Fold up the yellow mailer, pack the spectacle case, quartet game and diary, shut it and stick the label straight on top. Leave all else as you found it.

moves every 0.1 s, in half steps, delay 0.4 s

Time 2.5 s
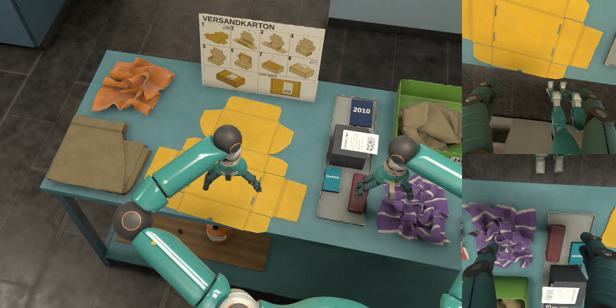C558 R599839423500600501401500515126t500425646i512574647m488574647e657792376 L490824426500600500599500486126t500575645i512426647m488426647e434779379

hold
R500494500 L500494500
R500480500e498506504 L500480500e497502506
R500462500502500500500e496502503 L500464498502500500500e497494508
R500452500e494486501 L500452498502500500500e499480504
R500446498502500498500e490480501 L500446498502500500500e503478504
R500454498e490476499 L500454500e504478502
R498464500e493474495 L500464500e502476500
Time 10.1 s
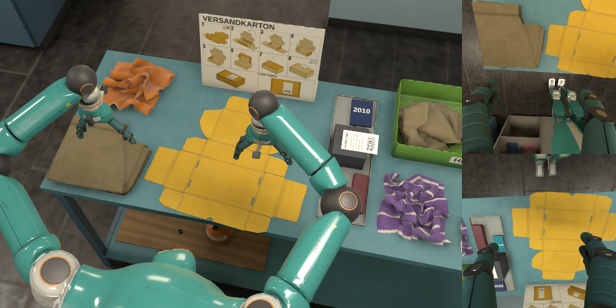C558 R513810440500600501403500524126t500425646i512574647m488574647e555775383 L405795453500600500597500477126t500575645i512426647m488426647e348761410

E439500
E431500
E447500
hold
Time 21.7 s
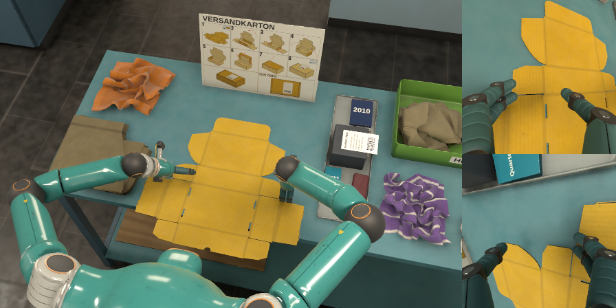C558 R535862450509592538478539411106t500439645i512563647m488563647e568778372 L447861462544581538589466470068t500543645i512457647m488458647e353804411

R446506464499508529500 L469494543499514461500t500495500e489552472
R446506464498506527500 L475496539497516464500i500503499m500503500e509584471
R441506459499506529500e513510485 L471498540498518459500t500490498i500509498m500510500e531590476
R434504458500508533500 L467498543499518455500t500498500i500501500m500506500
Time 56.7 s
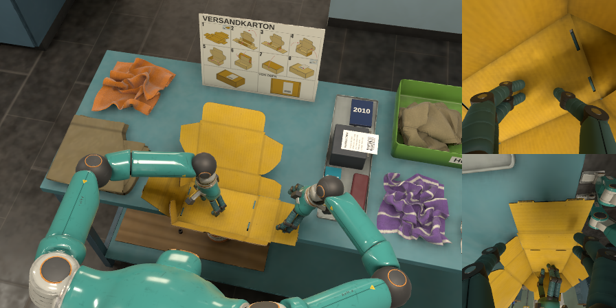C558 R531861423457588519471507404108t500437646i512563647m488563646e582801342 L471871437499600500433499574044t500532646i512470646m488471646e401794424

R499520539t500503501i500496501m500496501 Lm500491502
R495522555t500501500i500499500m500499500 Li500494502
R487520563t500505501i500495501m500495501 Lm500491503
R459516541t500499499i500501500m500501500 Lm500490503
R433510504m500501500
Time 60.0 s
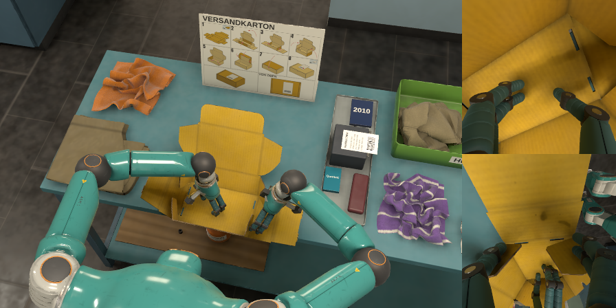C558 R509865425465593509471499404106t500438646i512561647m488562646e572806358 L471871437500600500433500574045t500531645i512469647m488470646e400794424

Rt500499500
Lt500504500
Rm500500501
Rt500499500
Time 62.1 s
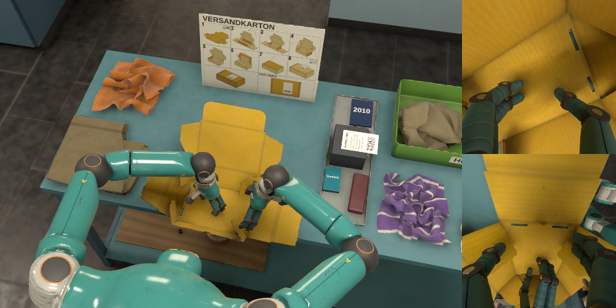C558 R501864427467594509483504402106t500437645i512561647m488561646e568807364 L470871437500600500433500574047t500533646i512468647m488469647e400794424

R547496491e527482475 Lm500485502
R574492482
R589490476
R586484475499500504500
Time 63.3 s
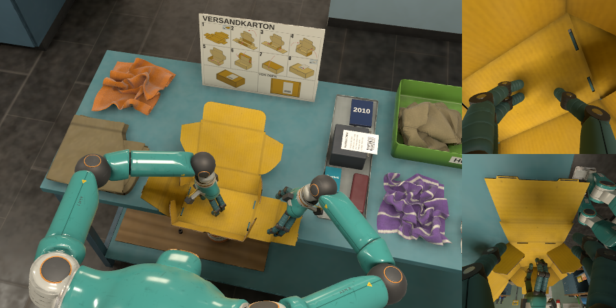C558 R522862420445583512480501402105t500438645i512561647m488561647e581803345 L470871437500600500433500574047t500533646i512468647m488469646e400794424

hold
R502504501
hold
hold
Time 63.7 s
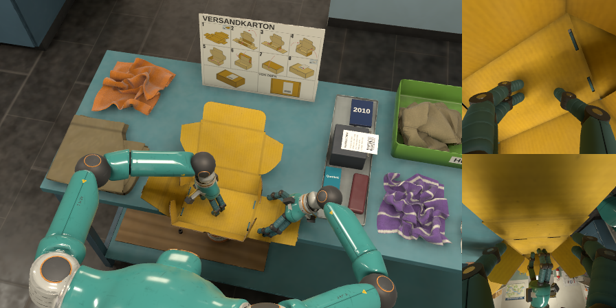C558 R516867422429568514478497403105t500438645i512561647m488561647e577815343 L470871437500600500433500574047t500533646i512468647m488469646e400794424

Rt500499500
Rt500493499i500507499m500506499 Li500499502m500486503
Rt500480494i500521494m500520495
Rt500470487i500532487m500533487
Rt500470484i500533484m500533484
Rt500479486i500522486m500522486
Rt500488491i500511492m500511492
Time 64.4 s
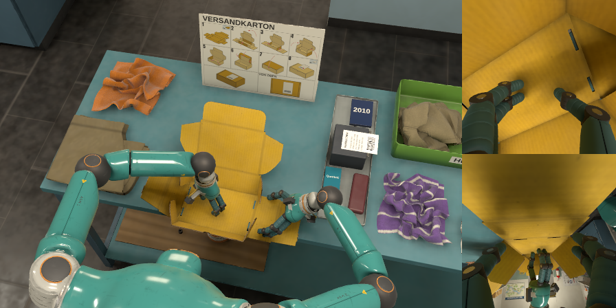C558 R516867422428568515478497403109t500436645i512562647m488562646e577815343 L470871437499600500433500574047t500533646i512468647m488469647e400794424

Lt500498499
Rt500498498 Lm500485502
R499504502
R485514506 Lt500501500
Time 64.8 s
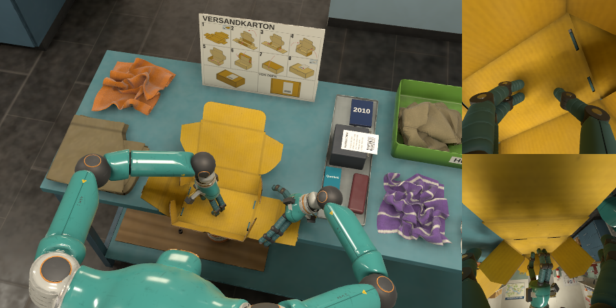C558 R516867422428568515478497403126t500403630i512599632m488598632e577815343 L471871437500600500433500574046t500532646i512469647m488469647e400794424

R470526511
R461530516
R458526514 Lm500484502
R460518514
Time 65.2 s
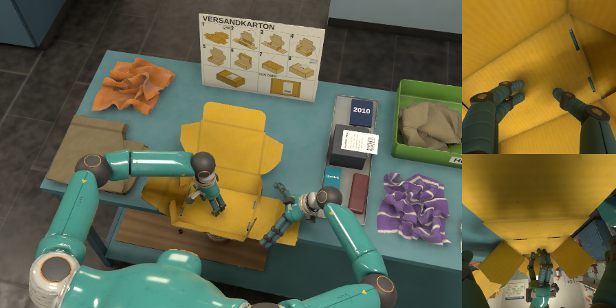C558 R516868422429568515478497403126t500398626i512603628m488602629e577815343 L471871437500600499433500574044t500530645i512469647m488470647e400794424

R466510512
R474506511 Li500498501m500483502
R479502507
R483500506m500499501 Lt500501501
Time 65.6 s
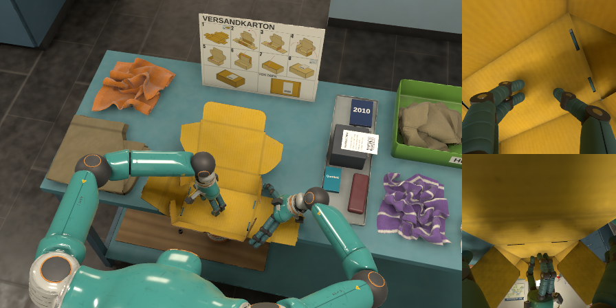C558 R507873425428568515478497403126t500398626i512603628m488602629e573819347 L471871437500600499433501574045t500531645i512469647m488470646e400794424

hold
Rm500497502
R489500505498504500500
Rm500496503 Li500498502m500482503
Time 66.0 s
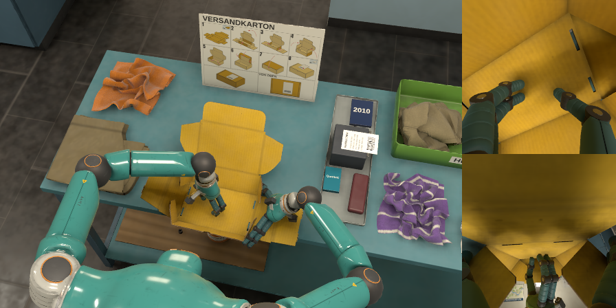C558 R503874426429568514478498402126t500398625i512603628m488604627e571820349 L471871437500600499433500574045t500532645i512469646m488470646e400794424

hold
Ri500495503m500498501
Ri500486509m500499501
hold
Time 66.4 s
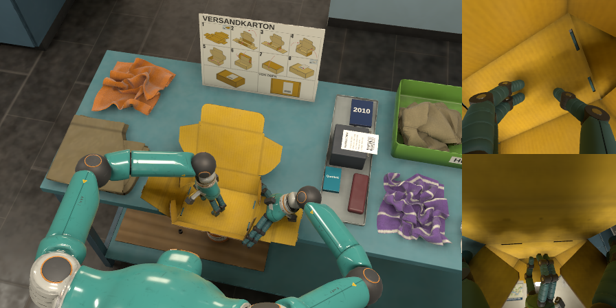C558 R503874426428568514479498402126t500398625i512603628m488603628e570820350 L471871437499600500433500574045t500531645i512469646m488470646e400794424

Ri500488508 Lt500502501
R489500505i500490506 Lm500481503
Rt500501501i500493504 Li500497502
Rt500508506i500494502m500492506
Rt500515511i500489505m500486511
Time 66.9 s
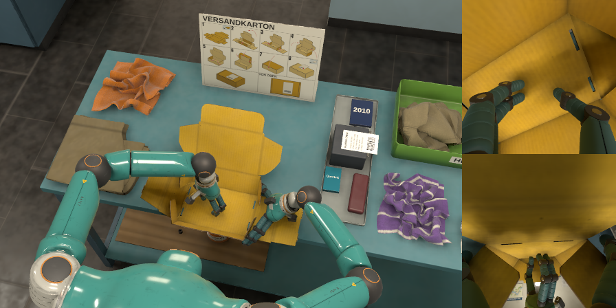C558 R502874426428568514479498402126t500398625i512592635m488604627e570820350 L471871437499600500433500574045t500531645i512469646m488470646e400794424

Rt500521513i500483506m500482513 Lt500503500
R491500504i500483506m500482512
Rt500514508i500480507m500478514
Rt500511506i500479507 Lm500480503
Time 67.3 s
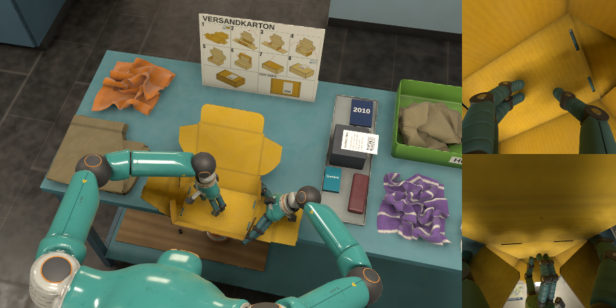C558 R502874426428568514479498402126t500398626i512583641m488604627e570820350 L471871437499600500433499574045t500531646i512469647m488469646e400794424

R491502506t500511506i500477507m500487507
R491502506t500518510i500469510m500482508
Rt500518509i500468509m500484507
R491502506i500467509m500487506 Lt500501500
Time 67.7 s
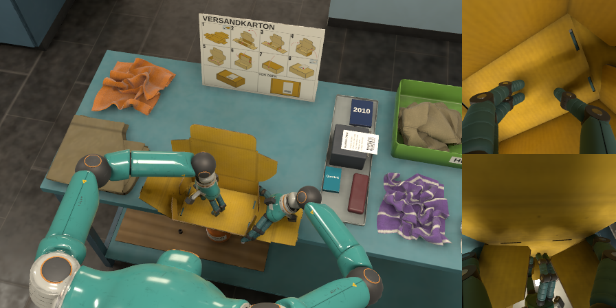C558 R502873426428568514479498402126t500412635i512578643m488594634e571820349 L471871437499600500433500574046t500533646i512469647m488470646e400794424

Ri500465508m500491504
Ri500465508
R491502506t500516507i500464508m500493503 Lm500479502
Ri500463508
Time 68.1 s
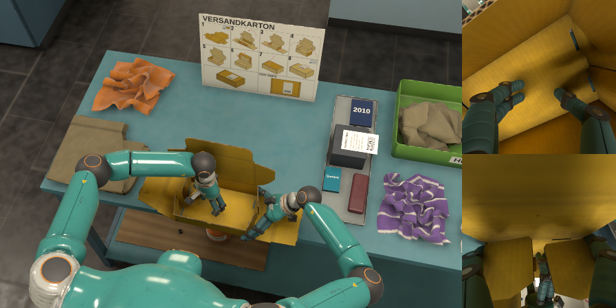C558 R503873426428569514479498402126t500415638i512577645m488585639e571820349 L471871437500600500433500574046t500533645i512469647m488470646e400794424

hold
Lt500500501
Rt500515507i500461508m500495503
Li500497502
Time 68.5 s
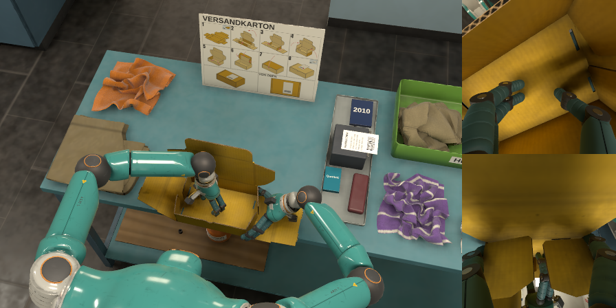C558 R503873425429569513479497402126t500415638i512576645m488584639e571819349 L471871437500600500433500574046t500533645i512469647m488470646e400794424

hold
Ri500460508m500496502
R493502506 Lt500501500
R495502503t500514506i500458507m500497501
R497502503
R499502502 Lm500481503
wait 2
L499514496
L499494496
Ri500460507m500499500 L501464494t500500499i500499501m500484502
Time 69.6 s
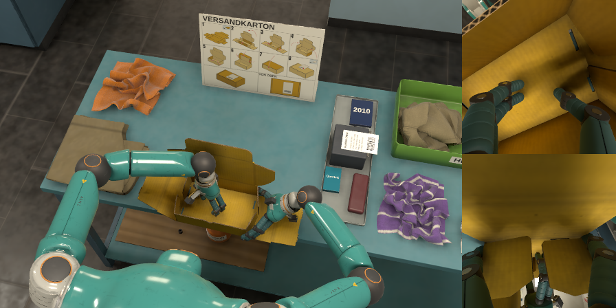C558 R503873425428569513479497402126t500413637i512574646m488583640e571819349 L470871437500600500433500574046t500532646i512468647m488468647e400794424

L499430494t500499500i500502499m500495500
L498408492i500503498m500513498
L488406493498496499500m500516497
Ri500464506 L460424506493484489500m500514498
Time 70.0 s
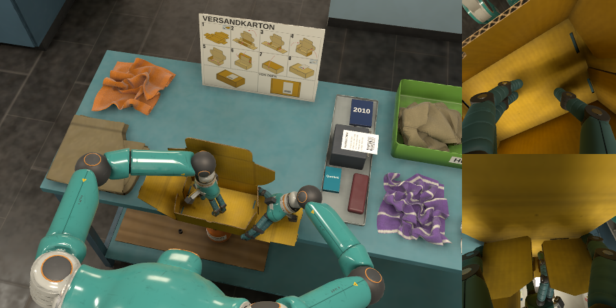C558 R503872425428568513479496402126t500413637i512574646m488583640e572819349 L470869437498600500433499574055t500533646i512466648m488454650e400794424

L427448522489472480500m500507499
L409460531485466473500
L406464535485464471500
L412470546483462471500
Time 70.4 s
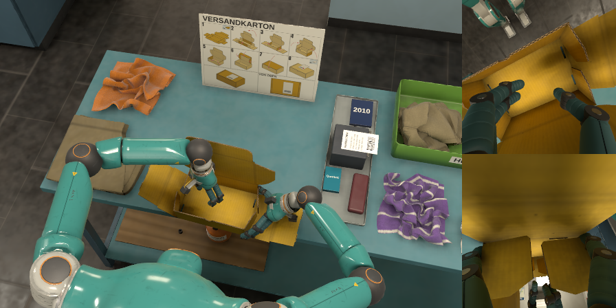C558 R503872426428568514478497403126t500412636i512572647m488582639e572819349 L469849435500600500431500572048t500532646i512469647m488464647e397783426

Rm500501500 L424476560481462472500
L440486576479466474500
L457494587482472478500
L487504590488482486500
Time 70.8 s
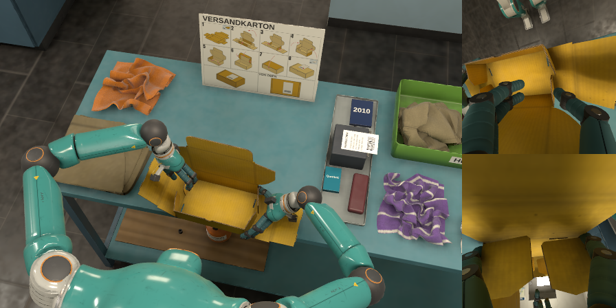C558 R503872426428568514477497403126t500412636i512572647m488583639e572819349 L449839443522597493417522551046t500532646i512469646m488469647e370780422

L511512586
L526524580
L528534571
L517528545m500501499
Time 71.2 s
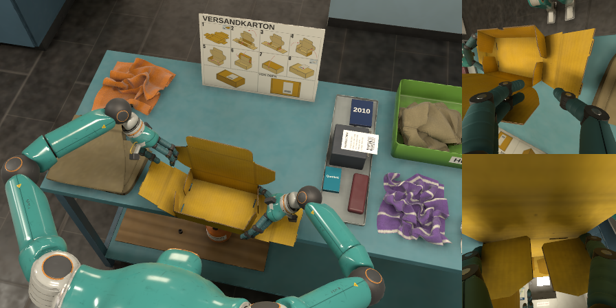C558 R503872426428568514477497403126t500412636i512572647m488584639e572819349 L438836460542590488414543526045t500532646i512469646m488469647e357783417

Rt500517508m500500499 L504514517
L489496490
L476486469
L460478444
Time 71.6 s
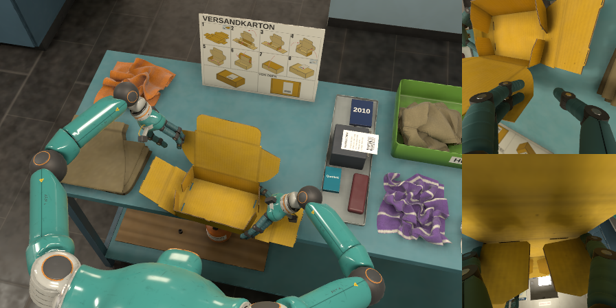C558 R503872426428568514476495403126t500411635i512573647m488585639e572819349 L443840476543590487414545525046t500532646i512469646m488469647e373786423

L447474425
Rt500513507i500468506m500483508 L441482411
L441496409498500499500
L437516419496496491500e407488438
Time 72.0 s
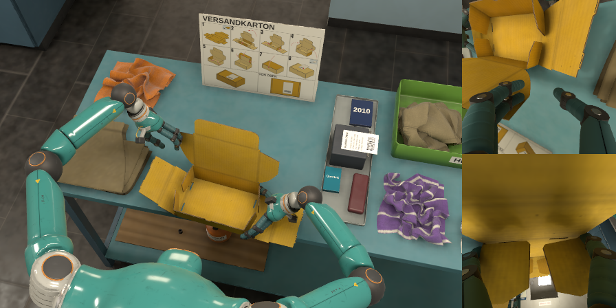C558 R503872426428568514476495403126t500411635i512572647m488585638e572819349 L439839472542590488414544525045t500532646i512469646m488469646e370786422

Rm500489505 L427532429494492483500
L419544439492490475500
L421550447493490471500
L427564456492488469500
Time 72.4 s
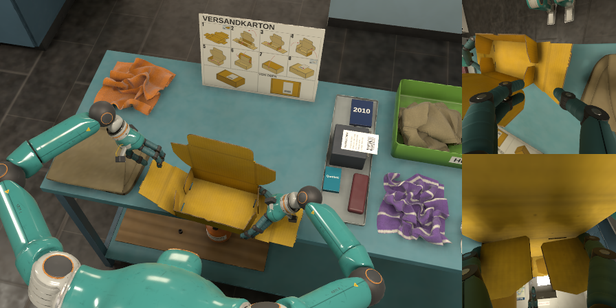C558 R503872425428568514477496403126t500411635i512571648m488580641e572819349 L427836454543589489414545524045t500532646i512469646m488469646e349782412

L441576467493488471500
Ri500471505m500489505 L467580481495492481500
L490574492498496492500
L501546498
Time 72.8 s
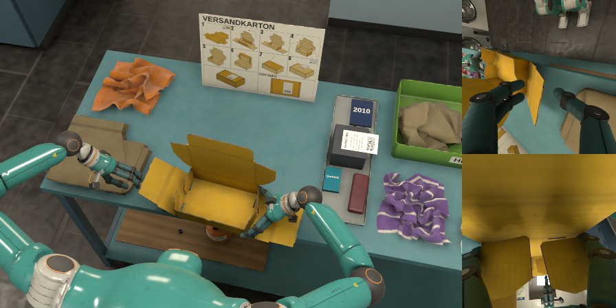C558 R503872425428568514477496403126t500410635i512570648m488580641e572819349 L410846441560579489423561515045t500532646i512469646m488469646e329781395

Rm500487505 L502516500500500500500
hold
hold
hold
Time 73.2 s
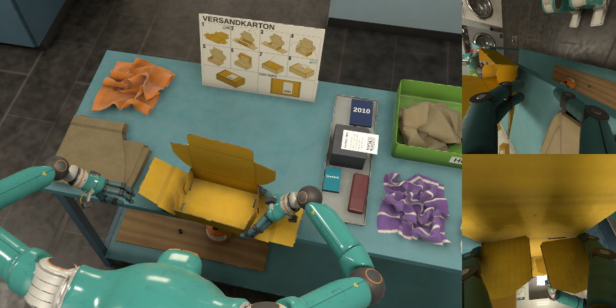C558 R503872425428568514478496403126t500410635i512570648m488580642e572819349 L404862437570571490430571510045t500532646i512469646m488469646e324788387

Ri500472505m500486505 L507504511500504500500
L515504519500506498500
L526500521500506502500
L534490521501506506500
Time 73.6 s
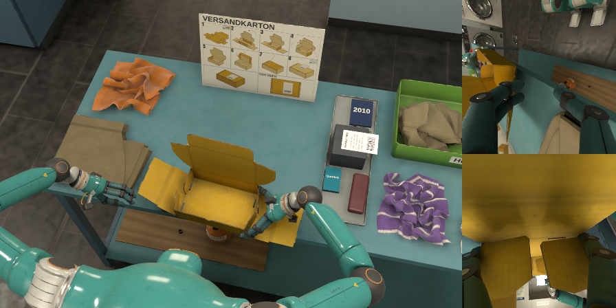C558 R503872425428568514478496403126t500410635i512570648m488579642e572819349 L404862437570571490430571510045t500532646i512469646m488469646e324789387

L543474514501508512500m500500501
L552462512502510518500
Rm500486505 L557458513505512519500
L560462516505514519500
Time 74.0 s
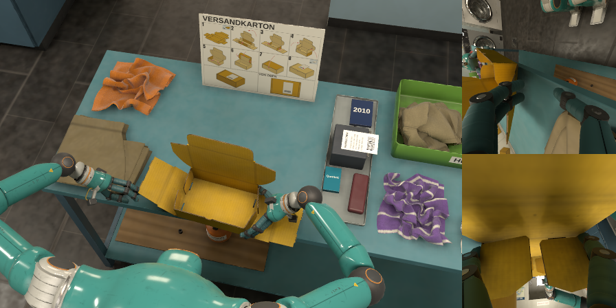C558 R503872425428568514478496403126t500410635i512570648m488578642e572819349 L409862440569571488430570513045t500532646i512469646m488469646e327792391

L562466516504514516500
L565472513503512514500
L566478509504506509500
L566486502503502505500
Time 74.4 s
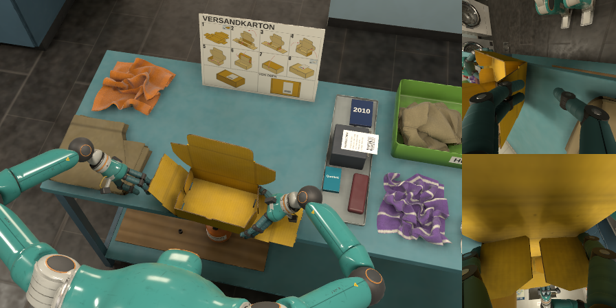C558 R503872425428568514478496403126t500410635i512570648m488576643e572819349 L420854443559580484423561520045t500532646i512469646m488469647e334789399

Rt500515507i500471505m500490504 L565494496501500504500
L562502491
L556516486501500504500
L550528486503500505500m500499500
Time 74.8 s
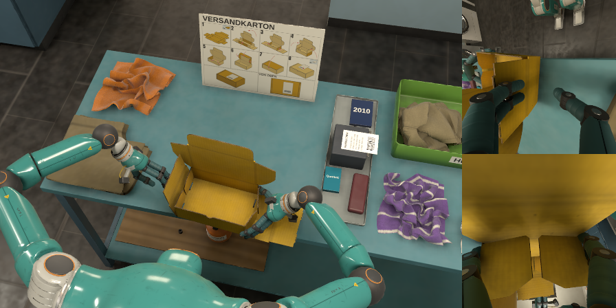C558 R503872425428568514477496403126t500411636i512570648m488575644e572819349 L434849445550585483420553527045t500532646i512469646m488469647e345788409

L540538486504500509500m500497500
Ri500470505m500489504 L528538489505500513500i500498501
L515526494m500494501
Lm500495501
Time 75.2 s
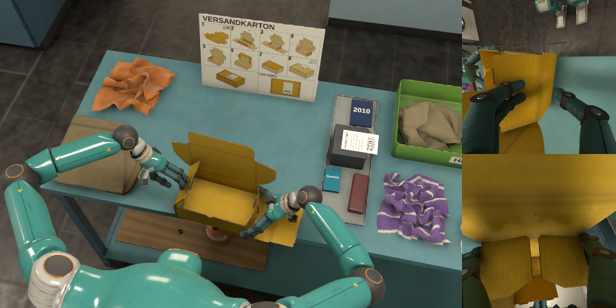C558 R503872425428568514477495403126t500411635i512570648m488574644e572819349 L447850443547586484418550528043t500532646i512470646m488472646e354789415

Lm500496501
Li500501500m500499501
R500500500500500500500 Lm500501500
Lm500502500
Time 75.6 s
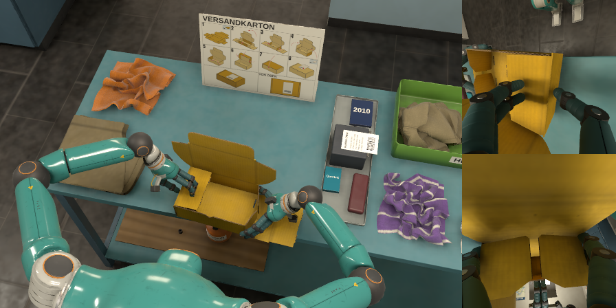C558 R503872425428568514477495403126t500411635i512570648m488574644e572819349 L452856442542590486415544529046t500532646i512469647m488469646e360791418

hold
hold
R500500500500500500500
Lm500502500
Ri500474504m500489503
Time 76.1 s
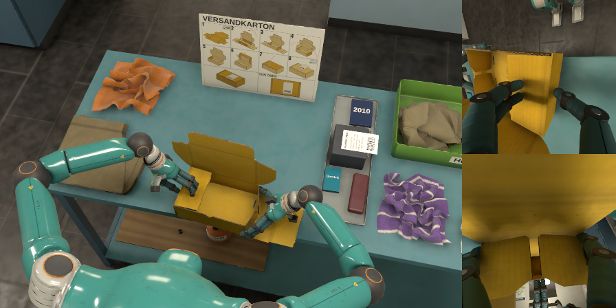C558 R503872425428568512478494403126t500410635i512569648m488574644e572819349 L452856442542590486415545529046t500532646i512469647m488468647e361791418

Rt500520510i500470504m500484505
Rt500519510i500472504
Rt500509505i500487503m500493503
Rt500500499i500501500m500501500
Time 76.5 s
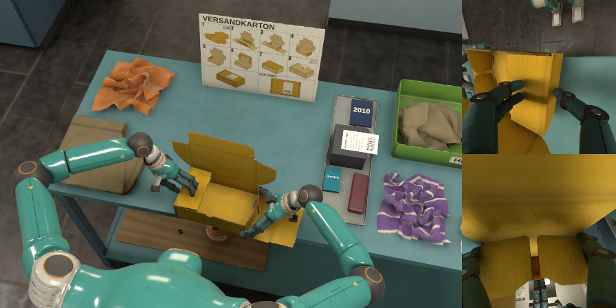C558 R503872425427568512478493403126t500410635i512568649m488574645e572819349 L452856442542590486415545529046t500532646i512469647m488468647e361791418

Rt500498498i500503499m500502499
Rt500497498i500504499m500502500 Li500501499m500502499
Rt500496497i500504498m500503500
Rt500492494i500517491m500511494
Rt500492493i500530481m500524483 Li500501500
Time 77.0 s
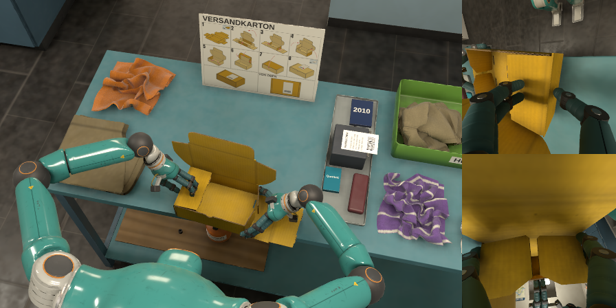C558 R503872425427568512478493403126t500409634i512568649m488575645e572819349 L452856442542590486415545529046t500532646i512469647m488468647e361791418

Rt500493494i500526484m500523483
Rt500497497i500514490m500512491 Lm500502500
Ri500504497m500501499
hold
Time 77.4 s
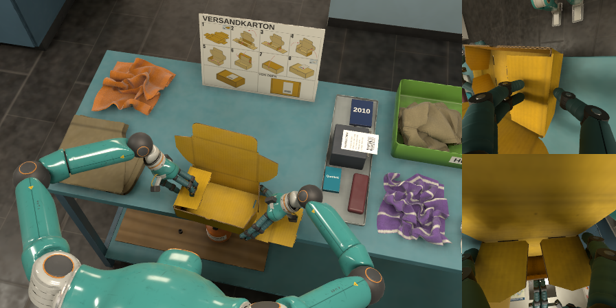C558 R503872425427568512478494403126t500402629i512579643m488584641e572819349 L452856442542590486415544529046t500532646i512469646m488469646e361791418

Rt500500501 L500504500500500502500
R499502502502500500500t500502502m500501499 L500512498504500516500i500502501
R497502503506502501500 L500526498510500533500m500502501
R497496503505504505500 L498530500513502538500
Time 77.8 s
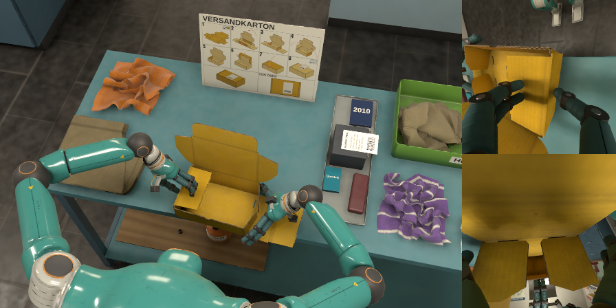C558 R503872425428568513478494403126t500399626i512598631m488598631e572819349 L451856442542590486415544529046t500532646i512469646m488469646e360791418

R495488505504506507500t500501501 L497528503512500534500
R493482506502506510500 L497520503508500523500m500501500
R493484504502506510500
R495490503501504506500 L500504500501500504500
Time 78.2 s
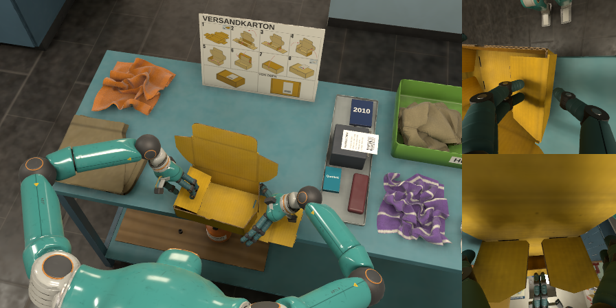C558 R502872426427567515477497403126t500400627i512599631m488597632e572820348 L451860442528595490410530531045t500532646i512469647m488469647e365790420

R499496502500502502500
Li500500499
hold
hold
